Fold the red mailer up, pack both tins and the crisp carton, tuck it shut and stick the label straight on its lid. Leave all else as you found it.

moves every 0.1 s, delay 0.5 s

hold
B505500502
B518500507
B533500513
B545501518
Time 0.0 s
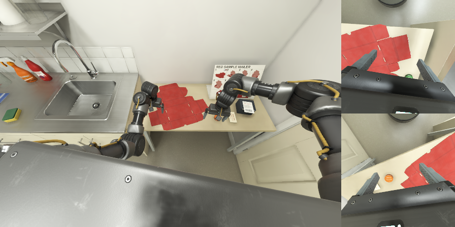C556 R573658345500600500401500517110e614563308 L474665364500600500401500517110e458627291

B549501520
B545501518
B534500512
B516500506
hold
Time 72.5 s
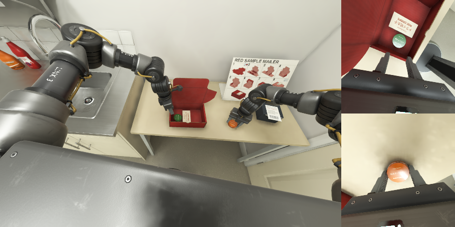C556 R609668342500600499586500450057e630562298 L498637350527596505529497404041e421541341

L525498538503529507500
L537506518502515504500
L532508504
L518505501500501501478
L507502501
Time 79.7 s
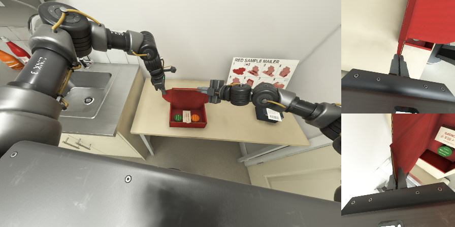C556 R541611365437541567499585447002e638573285 L493626372520598501499501400002e431531342

R498495504470499501500
R498495505469499501518
R499497504472499501500e487466525
R504497504478500501516e489474518
R528495500487500501500e507482497
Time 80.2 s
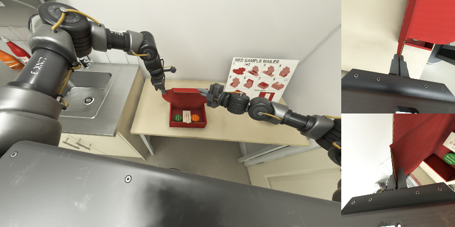C556 R541611365437541566499585447002e638573285 L493626372521598501499501400002e430532342

R552494496495500500503e524486478
R568494494499498499500
R567496493502493496503
R551500494509480489500
R533505493516468482500
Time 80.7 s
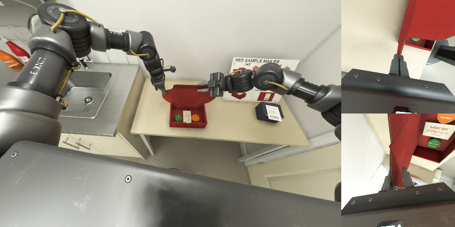C556 R545608366436564543499555417022e635558294 L494626372522597500499500400002e431532341

R521507494519462478500
R518508494520461477505
R518508495519461477500e490474514
R518508495520460477500e488472513
R516509497520459478500
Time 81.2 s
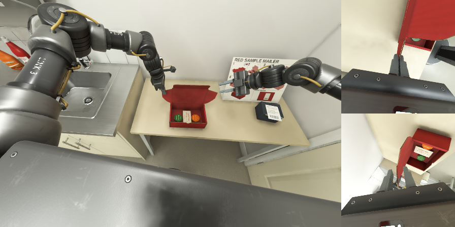C556 R572607363436569534527562426028e644551284 L494626372522598500499500400002e430532342

R512510499519458480500
R507510503517456483500
R502510506515455485500
R497511509514453486500
R496511511513453487500
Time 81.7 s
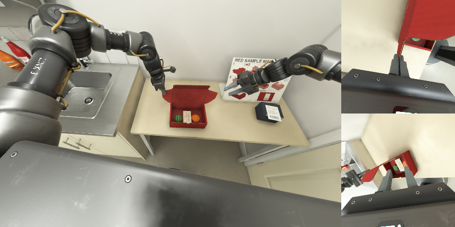C556 R582613361447583520583555489033e640540290 L494627372522598500499500400002e430532342

R495510511512453488500
R495510511512453488500
R494511512512453488500e465499521
R490512512512456488489e468504518
R476515508508469492500
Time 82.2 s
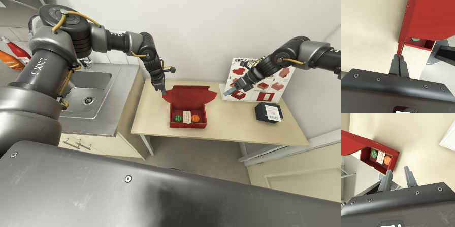C556 R583618364460591506570526567033e626532302 L494627372522597500499500400002e430532342

R465514505504484496487
R469510502501494498500
R482505501501498499480
R493502500
hold
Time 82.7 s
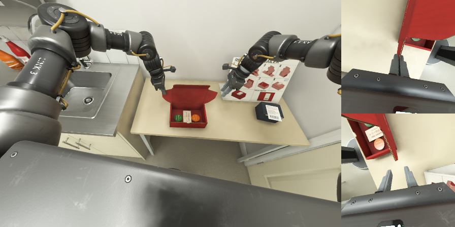C556 R578623370476597500507501600032e608530312 L494626372522597500499500400002e430532342

R499500500
hold
hold
hold
hold
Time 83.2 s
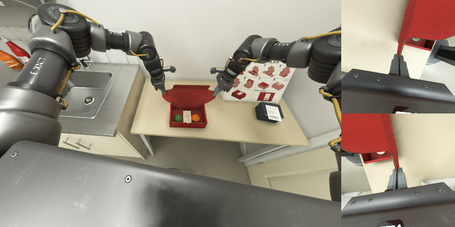C556 R569626370478598500501500600002e603532315 L494626372523597500499500400002e430532342

R498500499500507501500 L500501500500496500500
R497500498500515501500 L498501501500490500500
R494500497500524501500 L497501502500481500500
R491500498501531501500 L497501504500474500500
R488500499501536500500 L498501505500469500500
R486500500500538501500 L499501506500466500500
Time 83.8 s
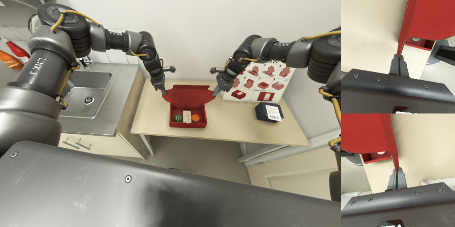C556 R569626370478598500502500600002e603532314 L494626372523597500499500400002e430532342

R483500501500540501500 L501501506500465500500
R482500502500540500500 L503501507500466500500
R480500503500541500500 L504501508500466500500
R479500505500540500500 L505501509500466500500
R479501506501538500500 L505501510501467500500
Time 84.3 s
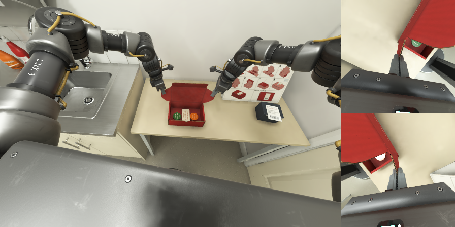C556 R565626369481598511549500587002e608535313 L492626373521597509538500408002e427534342

R479501506502537500500 L506502509502468500500e522503502
R481502505504533500500 L506503507504471499500
R482503504507528500500 L504504505507476498500
R485505500510521500500 L501506502510482497500
R488506496513515499500 L500508499513487496500
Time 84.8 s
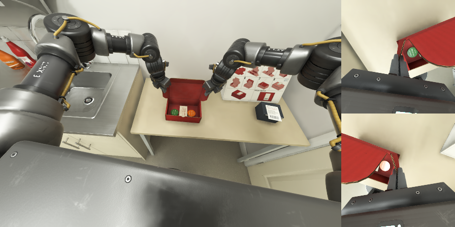C556 R556626370493598521594500533002e600539316 L493626377513597519584500445002e433537342

R492511490518509498500 L498512493518493496500
R495514486522503497500 L497515487522497496500
R497516484523500496500 L497518484524500496500
R498516485523500495500e487520502 L497519485524500496500e508525500
R498515488521501496500 L497518488521500497500
